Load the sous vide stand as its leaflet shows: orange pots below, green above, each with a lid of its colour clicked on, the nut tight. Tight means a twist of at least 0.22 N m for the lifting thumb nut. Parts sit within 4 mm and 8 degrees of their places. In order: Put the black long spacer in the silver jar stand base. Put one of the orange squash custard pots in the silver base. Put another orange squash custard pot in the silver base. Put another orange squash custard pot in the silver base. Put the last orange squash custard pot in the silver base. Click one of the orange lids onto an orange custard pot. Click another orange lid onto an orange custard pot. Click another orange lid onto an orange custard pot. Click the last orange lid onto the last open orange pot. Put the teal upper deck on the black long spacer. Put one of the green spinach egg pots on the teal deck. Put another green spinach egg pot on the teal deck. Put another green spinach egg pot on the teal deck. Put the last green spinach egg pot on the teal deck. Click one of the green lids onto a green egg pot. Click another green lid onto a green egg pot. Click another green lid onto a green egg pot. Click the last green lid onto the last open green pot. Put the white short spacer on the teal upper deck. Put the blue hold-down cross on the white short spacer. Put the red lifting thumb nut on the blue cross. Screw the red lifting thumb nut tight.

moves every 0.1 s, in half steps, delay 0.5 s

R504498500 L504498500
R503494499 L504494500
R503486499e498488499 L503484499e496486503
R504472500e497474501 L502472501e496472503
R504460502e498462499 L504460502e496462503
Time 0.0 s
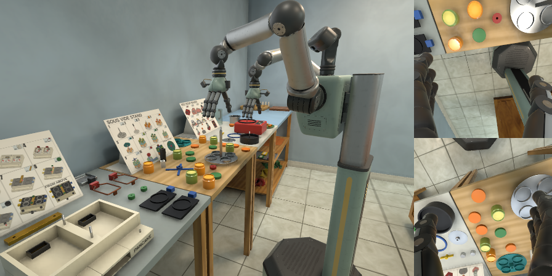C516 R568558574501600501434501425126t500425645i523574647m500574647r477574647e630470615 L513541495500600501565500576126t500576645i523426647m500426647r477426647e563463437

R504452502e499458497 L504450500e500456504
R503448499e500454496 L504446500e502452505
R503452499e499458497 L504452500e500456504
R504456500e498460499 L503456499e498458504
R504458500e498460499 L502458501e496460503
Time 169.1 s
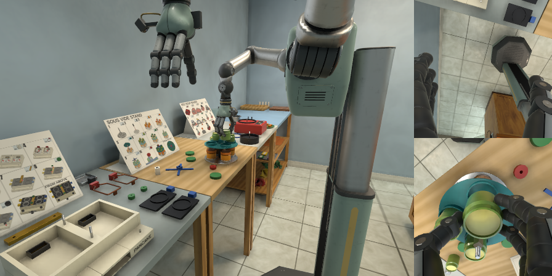C516 R525577538500600500417500444048t500466645i523524647m500533646r477523647e567476590 L485504381499600500531500595126t500576645i523426647m500426647r477426647e553427346

R502530501499500502500
R502520501
hold
hold
hold
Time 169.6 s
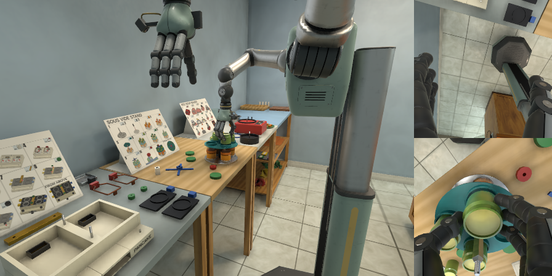C516 R525584537501600499417500444048t500466645i523524647m500533646r477523647e565481590 L485504381500600500531500595126t500576645i523426647m500426647r477426647e553427346

R503500499
hold
hold
Rt500508499i500495499m500496500r500496499
Rt500499500i500499500m500499500r500499500
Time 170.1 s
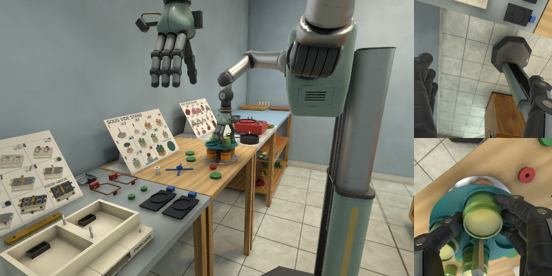C516 R525587537500600499417499444048t500466645i523524647m500533646r477523647e565482590 L485504381499600500531500595126t500576645i523426647m500426647r477426647e553427346

Ri500501500m500501500r500501500
hold
Rt500500499i500501500m500501500r500501500
Rt500499500i500501500m500502500r500502500
Rt500495500i500506500m500505500r500506500
Rt500491500i500514499m500508500r500514499
Rt500491500i500516499m500509500r500516500
Rt500494500i500511499m500505500r500512500
Rt500498500i500505500m500502500r500506500
Rt500501500m500499500
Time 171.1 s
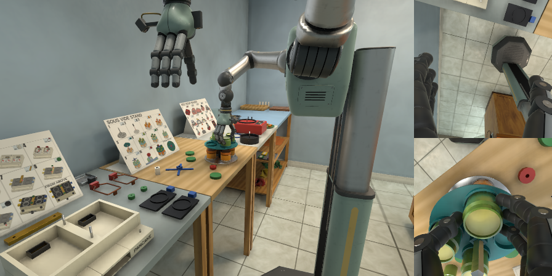C516 R525587537500600499417499444054t500463645i523527647m500535647r477526647e565482590 L485504381499600500531500595126t500576645i523426647m500426647r477426647e553427346

R502486501
R502462501
R510438512501492498500m500499500e521462506
R524422532501476498500e548456516
R535420556500460500500e579464526
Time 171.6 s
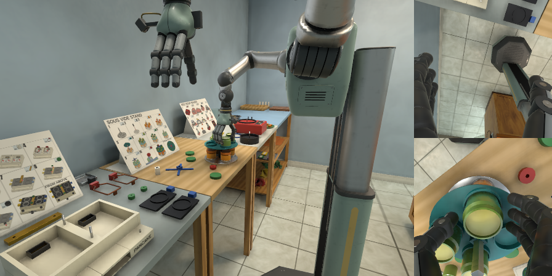C516 R525587537500600499417499444069t500456645i523541647m500543647r477541647e565482590 L485504381499600500531500595126t500576645i523426647m500426647r477426647e553427346

R542428577502450501500e596468528
R541442592502442501500e598476523
R531458599501436498500e587494519
R515480602501430498500e567508514
R501504604503428499500e543514508
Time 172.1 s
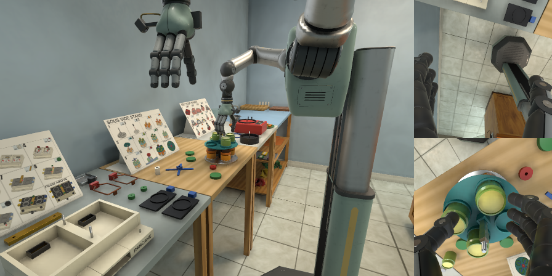C516 R529571544500600499428500431067t500457645i523541647m500542647r477541647e577474594 L485504381500600500531500595126t500576645i523426647m500426647r477426647e553427346

R488522604502426501500e522514505
R478536596502430501500e501514503
R472548596504432502500e481520502
R468556589504434502500
R464560589504434502500
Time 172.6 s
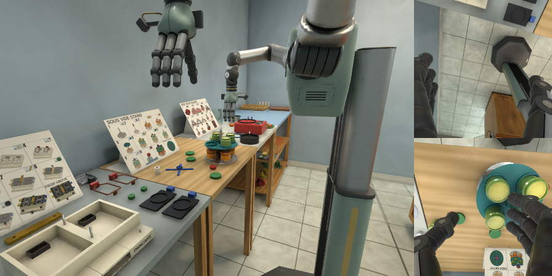C516 R535563571501600499481499402067t500457645i523541647m500542647r477541647e599473599 L485504381499600500531500595126t500576645i523426647m500426647r477426647e553427346

R463558587504436502500
R464558585504436502500e451530495
R463560587501434503500e447540493
R465562586501436503500e440546490
R465560583504436502500e430548483
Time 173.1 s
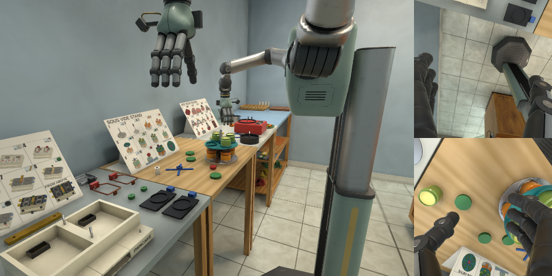C516 R527576596501600499543499410067t500457645i523541647m500542647r477541647e594478599 L485504381499600500531500595126t500576645i523426647m500426647r477426647e553427346

R469552570504444502500e432544479
R476538551502460501500e443542475
R486522529502476501500
R495510509502490501500
hold
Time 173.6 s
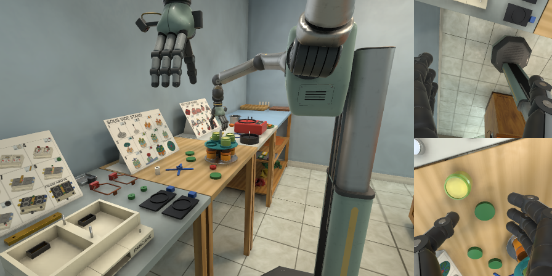C516 R517593620501600499587499450067t500457645i523541647m500542647r477541647e579488597 L485504382499600500531500595126t500576645i523426647m500426647r477426647e553427346

hold
hold
hold
hold
R500498496
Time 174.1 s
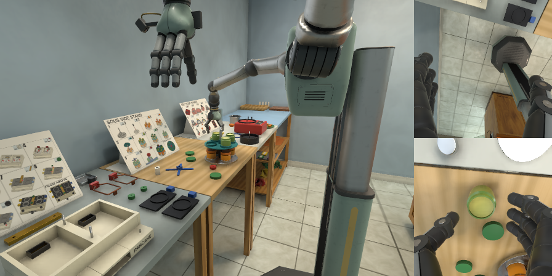C516 R513598628501600500595499469067t500457645i523541647m500542647r477541647e571493593 L485504381499600500531500595126t500576645i523426647m500426647r477426647e553427346

hold
R502498496
hold
hold
R499514497
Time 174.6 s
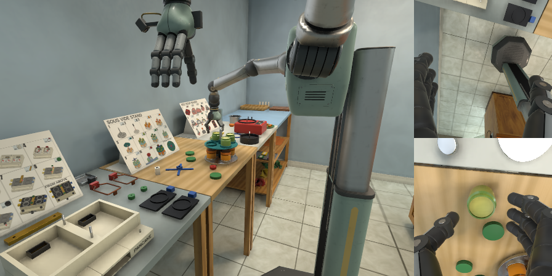C516 R513599628500600500595500469067t500457645i523541647m500542647r477541647e571493593 L485504382499600500531500595126t500576645i523426647m500426647r477426647e553427346

R498532495
R500546496
R500550496
R501538498
R501524498
hold
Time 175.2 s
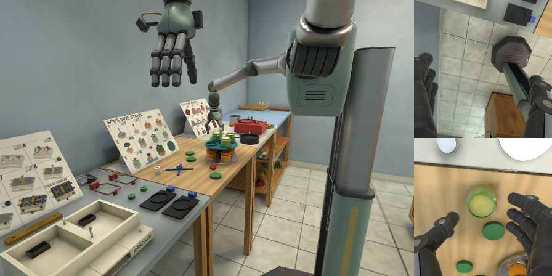C516 R512601628500600500595500469067t500457645i523541647m500542647r477541647e569495593 L485504381499600500531500595126t500576645i523426647m500426647r477426647e553427346

hold
R503498499
hold
hold
hold
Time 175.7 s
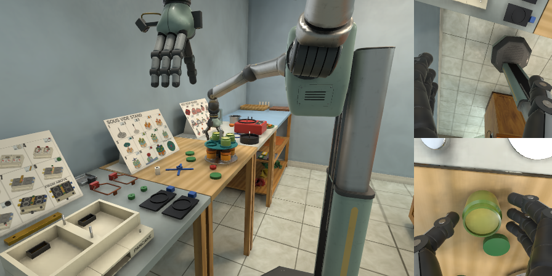C516 R512611627501600500595499469067t500457645i523541647m500542647r477541647e566501591 L485504382499600500531500595126t500576645i523426647m500426647r477426647e553427346

Rt500504500i500497500m500497500r500496500
Rt500505500i500495500m500495500r500495500
Rt500505500i500495500m500495500r500495500
Rt500505500i500495500m500495500r500495500
Rt500505500i500495500m500495500r500495500
Rt500505500i500495500m500495500r500495500
Rt500505500i500495500m500495500r500495500
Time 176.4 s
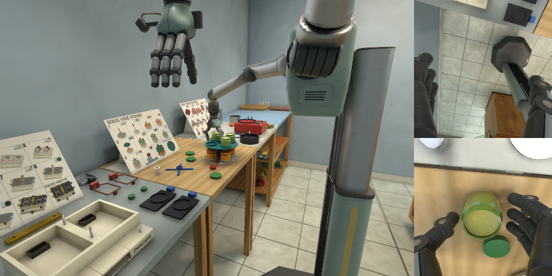C516 R512611627500600500595500469065t500458645i523540647m500540647r477540647e566501591 L485504381499600500531500595126t500576645i523426647m500426647r477426647e553427346

Rt500499500i500495500m500495500r500495500
Rt500499500i500495500m500499500r500495500
Ri500495500r500495500
Ri500495500r500495500
Ri500495500r500495500
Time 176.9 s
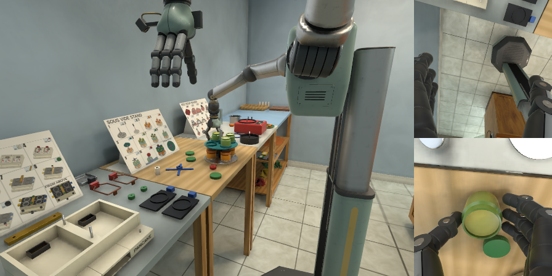C516 R512611627500600500595500469052t500464645i523533647m500534647r477533647e566501591 L485504381499600500531500595126t500576645i523426647m500426647r477426647e553427346

Ri500495500r500495500
Ri500495500r500495500
Ri500499500r500495500
Rt500503499i500498499m500498499r500499499
Rt500510499i500496499m500495499r500497499
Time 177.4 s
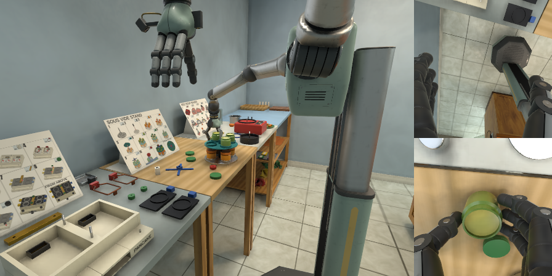C516 R512611627500600500595500469052t500463645i523526647m500533647r477526647e566501591 L485504381499600500531500595126t500576645i523426647m500426647r477426647e553427346

Rt500516497i500493498m500493499r500495498
Rt500517497i500492498m500492499r500493498
Ri500491498m500491499r500492498
R502484496499498502500
R502460496
R493444478500482500500m500491498
R480442443500456500500
R470446418502436501500
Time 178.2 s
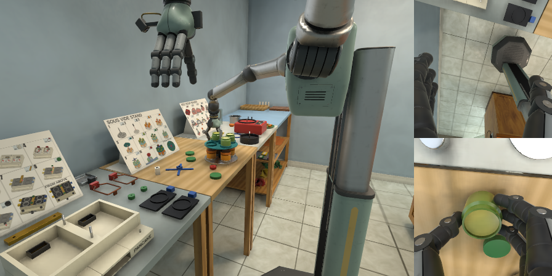C516 R512611627500600500595500469049t500466645i523523647m500532647r477522646e566501591 L485504381499600500531500595126t500576645i523426647m500426647r477426647e553427346

R466454409502428501500e495468497
R464458408500426500500e484476492
R464458408500424500500
R464458408500422500500
R467458407500424500500
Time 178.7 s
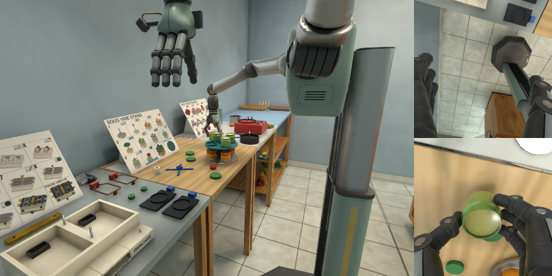C516 R509600619500600500600500491048t500465645i523523647m500531647r477521646e570492593 L485504382499600500531500595126t500576645i523426647m500426647r477426647e553427346

R470458404500424500500
R475456404500424500500
R483458406500424500500
R492460402500422500500
R505460402500424500500
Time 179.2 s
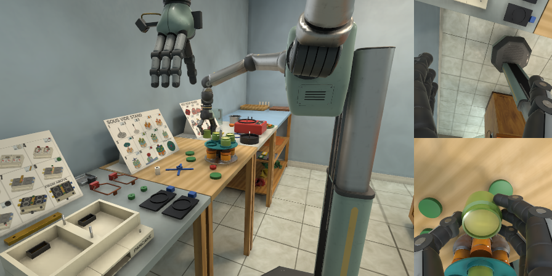C516 R499590595500600500581500559048t500465645i523523647m500531647r477521646e565484590 L485504381500600500531500595126t500576645i523426647m500426647r477426647e553427346

R521460405500426500500
R535464408500428500500e496462487
R549476413500430500500
R550496429500444500500
R539518455500464500500
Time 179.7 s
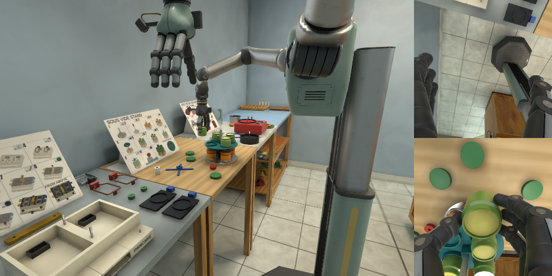C516 R494579568500600500520500598048t500465645i523523647m500531647r477521646e559474585 L485504381500600500531500595126t500576645i523426647m500426647r477426647e553427346

R523524480498482499500
hold
hold
R502498501
hold
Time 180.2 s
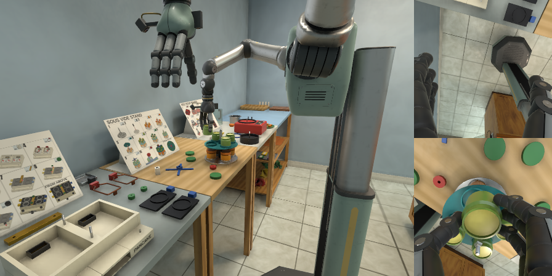C516 R504574546499600501461499592048t500465645i523523647m500531647r477521646e558469583 L485504381499600500531500595126t500576645i523426647m500426647r477426647e553427346

hold
hold
R504498502
hold
hold
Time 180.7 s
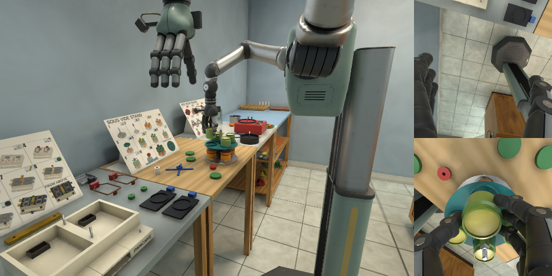C516 R505577544500600500456500590048t500465645i523523647m500531647r477521646e558470583 L485504381499600500531500595126t500576645i523426647m500426647r477426647e553427346

hold
R504512506499500502500
R506528510
R507540508499500502500
R503542504
R502534501
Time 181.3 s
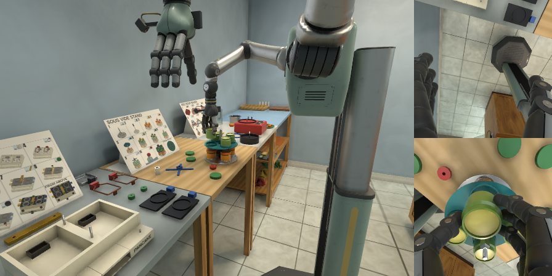C516 R506577545500600500456500590048t500465645i523523647m500531647r477521646e559470583 L485504381500600500531500595126t500576645i523426647m500426647r477426647e553427346

R502522501
R503510499
R504502500
hold
hold
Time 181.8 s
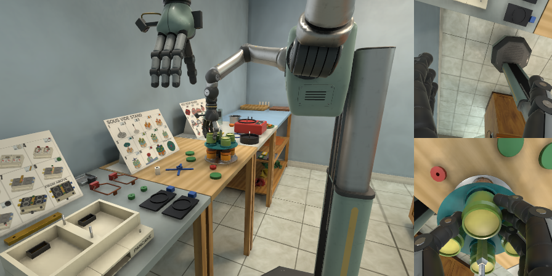C516 R506586546499600499456501590048t500465645i523523647m500531647r477521646e558475584 L485504381499600500531500595126t500576645i523426647m500426647r477426647e553427346

Rt500512498i500493498m500493499r500495499
Rt500504500i500498500m500498500r500498500
Rt500499500i500501500m500501500r500501500
hold
Rt500499500i500501500m500501500r500501500
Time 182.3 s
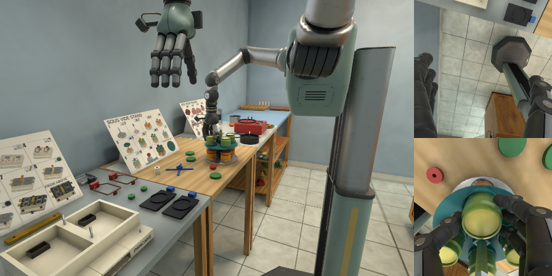C516 R506588546499600499456500590048t500465645i523523647m500531647r477521646e557476584 L485504381499600500531500595126t500576645i523426647m500426647r477426647e553427346

Ri500501500m500501500r500501500
Rt500497500i500503500m500503500r500503500
Rt500493500i500509500m500506500r500510500
Rt500489500i500517499m500509500r500517500
Rt500491500m500508500r500517500
Rt500496500m500505500r500511500
Ri500504500m500501500
R503494499t500502500i500501500
R503476499t500503500
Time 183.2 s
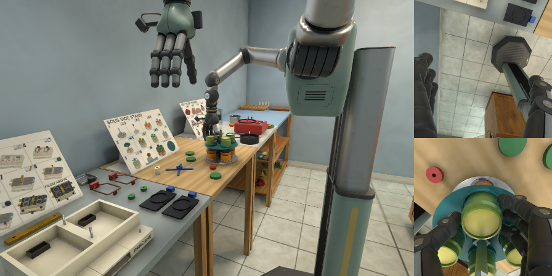C516 R506588546499600499456500590062t500458645i523532647m500538647r477530647e558476584 L485504381500600500531500595126t500576645i523426647m500426647r477426647e553427346

R497458501500504500500
R477456502500520500500
R453466503500540500500e475486478
R438490507500558500500e461504471
R427512510501568498500e452520467
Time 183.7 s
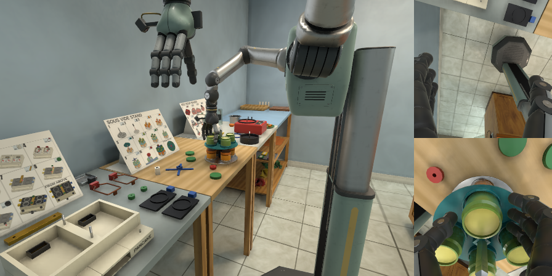C516 R506586546499600499456500590069t500455645i523542647m500542647r477541647e558475585 L485504381500600500531500595126t500576645i523426647m500426647r477426647e553427346

R427532512499572497500
R430542514498572499500
R442560513500562500500
R453574510500550500500
R473568504501528503500
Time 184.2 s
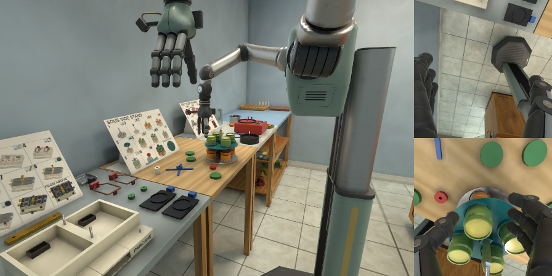C516 R493581548499600500496500600068t500457645i523542647m500542647r477541647e551474579 L485504381499600500531500595126t500576645i523426647m500426647r477426647e553427346

R489556504501512503500
R499530502
hold
hold
hold
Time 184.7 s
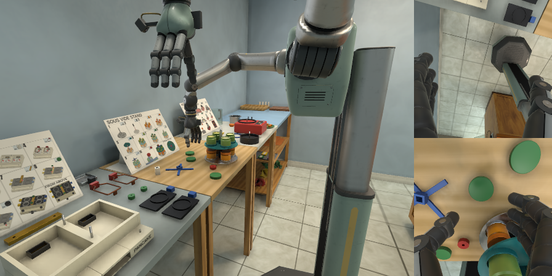C516 R478597550501600500545500589068t500457645i523542647m500542647r477541647e540489570 L485504381499600500531500595126t500576645i523426647m500426647r477426647e553427346

R502518501
R502540501
R503558499
R502562501
R502550501
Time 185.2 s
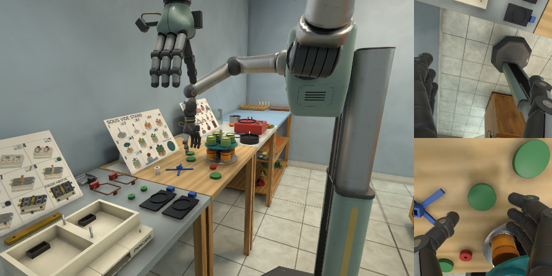C516 R477601550500600500546500589068t500457645i523542647m500542647r477541647e539491569 L485504381499600500531500595126t500576645i523426647m500426647r477426647e553427346

R502528501
R504512502
hold
hold
Rr500501500
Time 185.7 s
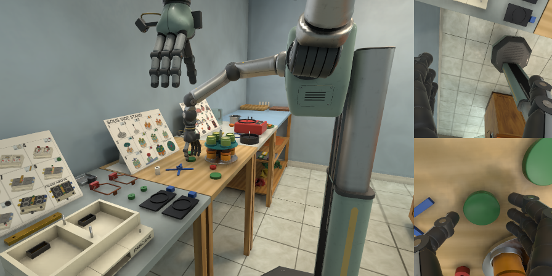C516 R477614550500600500546500589068t500457645i523542647m500542647r477541647e537499566 L485504381500600500531500595126t500576645i523426647m500426647r477426647e553427346

Rt500502500i500498500m500498500r500498500
Rt500505500i500495500m500495500r500495500
hold
Rt500505499i500495500m500495500r500495500
Rt500505499i500495500m500495500r500495500
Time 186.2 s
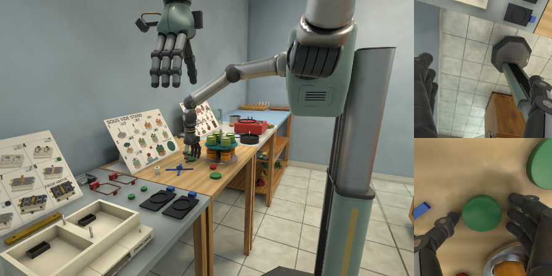C516 R477616550500600501546500589067t500457645i523542646m500542647r477541646e537501565 L485504381499600500531500595126t500576645i523426647m500426647r477426647e553427346

Rt500505500i500495500m500495500r500495500
Rt500505500i500495500m500495500r500495500
Rt500505500i500495500m500495500r500495500
Rt500505500i500495500m500495500r500495500
Rt500499500i500495500m500500501
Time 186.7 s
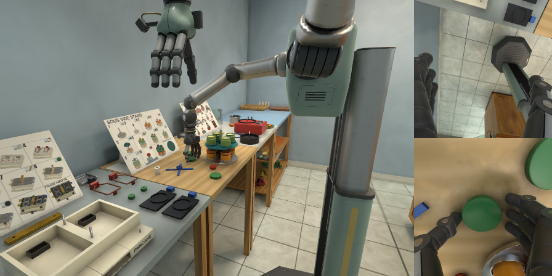C516 R477616551500600501546499589059t500462645i523537646m500539646r477538646e537501565 L485504381499600500531500595126t500576645i523426647m500426647r477426647e553427346

Rt500499500i500495500r500495500
Ri500495500r500495500
Ri500495500r500495500
Ri500501500m500499500r500495500
Ri500501500r500495500
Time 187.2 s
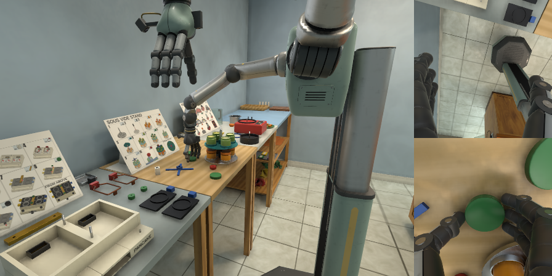C516 R477616551500600501546499589053t500466645i523531647m500537647r477534646e537501565 L485504381499600500531500595126t500576645i523426647m500426647r477426647e553427346

Rr500496500
Rt500505500i500497500m500497500r500498500
Rt500517496i500491498m500491499r500492498
Rt500528491i500485496m500485497r500487496
Rt500530489i500482495m500483497r500484495
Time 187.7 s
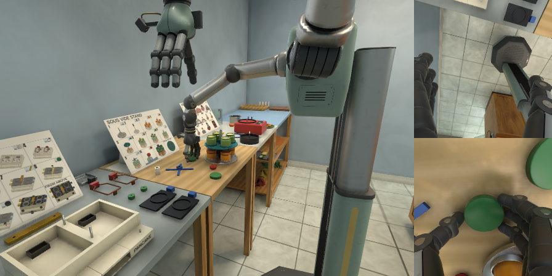C516 R477616550500600501546499589056t500465645i523529647m500538647r477527646e537501565 L485504381499600500531500595126t500576645i523426647m500426647r477426647e553427346

Rt500530489i500481495m500482497r500482495
hold
R503498499i500482495
R503480499
R503452499
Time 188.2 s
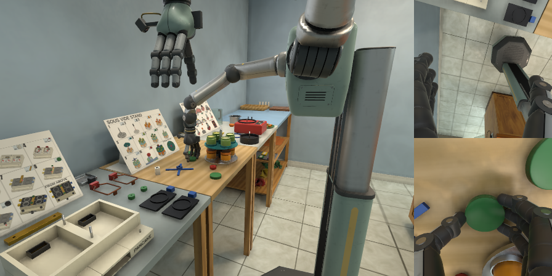C516 R477616550500600501546499589050t500469644i523527646m500536646r477526646e537501565 L485504381499600500531500595126t500576645i523426647m500426647r477426647e553427346

R504416500
R504390500
R508380502500502500500
R515382505500506500500
R539392515498514499500e539436533
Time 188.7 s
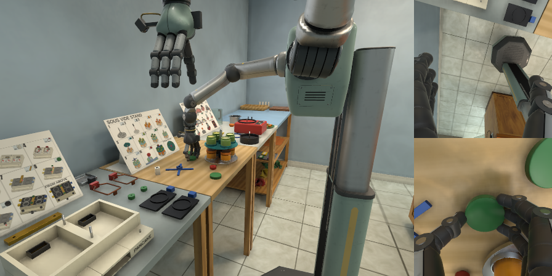C516 R477612550500600500546500589050t500469644i523527646m500536646r477526646e538498566 L484504381500600500531500595126t500576645i523426647m500426647r477426647e553427346

R568412525499524497500
R591438537499534497500
R605464545498538499500
R608482544498540499500
R600490542500538500500e586494546
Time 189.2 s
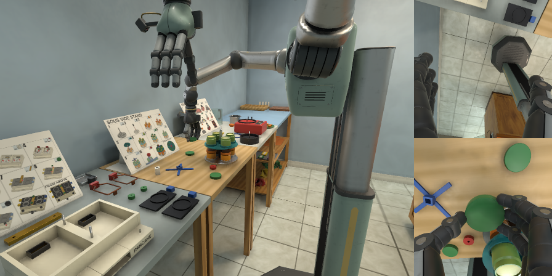C516 R481582551499600500551500586050t500469644i523527646m500536646r477526646e546480575 L485504381500600500531500595126t500576645i523426647m500426647r477426647e553427346

R580496532501530498500e566486529
R555498519499520497500e545492518
R529498508499510497500e521498508
hold
hold
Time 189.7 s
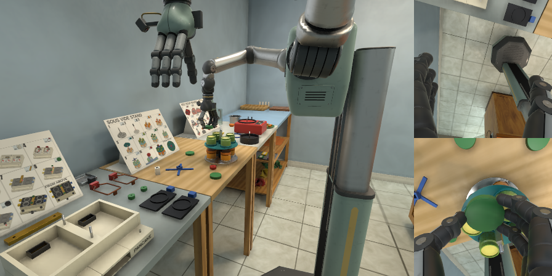C516 R507572562499600500577501564050t500469644i523527646m500536646r477526646e570475592 L485504381499600500531500595126t500576645i523426647m500426647r477426647e553427346

hold
R501514498502500501500
R502528496
R502536496502500501500
R499536497502500501500
